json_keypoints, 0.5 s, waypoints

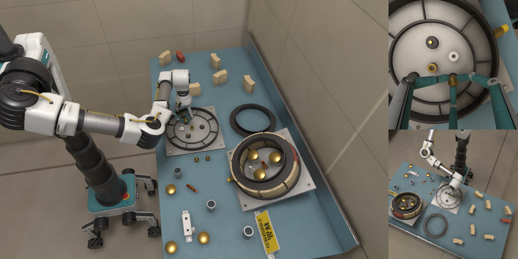R 521 113 35, 0 0 -100, -50 86 0, 17, tips 0 -15 198, 13 7 199, -13 7 199. Base. Camera 448 -791 1086, 8 62 -78, 98 -18 -4
{"arm": {"points": [521.6, 112.5, 155.4, 530.9, 96.7, 35.3, 512.1, 129.0, 35.4], "thumb": [0.0, -15.5, 198.5], "index": [12.8, 7.3, 199.1], "middle": [-13.2, 7.4, 199.1]}, "base": [0.0, 0.0, 0.000]}

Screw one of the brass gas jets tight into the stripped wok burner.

{"arm": {"points": [521.7, 111.8, 155.3, 514.8, 103.1, 35.3, 528.2, 121.1, 35.4], "thumb": [0.0, -2.8, 194.3], "index": [-6.0, -3.9, 191.4], "middle": [5.7, -3.7, 191.4]}}
